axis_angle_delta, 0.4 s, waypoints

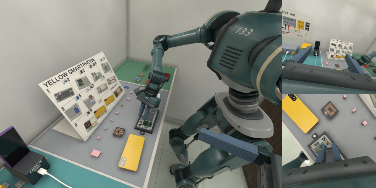R 401 6 50, 24 26 -94, 75 -66 1, 19. L 334 427 368, 86 -50 -7, -50 -86 5, 110. Base. Camera 412 519 546, 1 -82 -58, -100 -5 6

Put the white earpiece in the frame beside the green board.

right position: -1.0 2.5 -0.1; rotation: 0.00 0.00 1.00 16.6; gripper: 1.7
left position: 0.0 0.0 0.0
base: 0.0 0.0 0.0
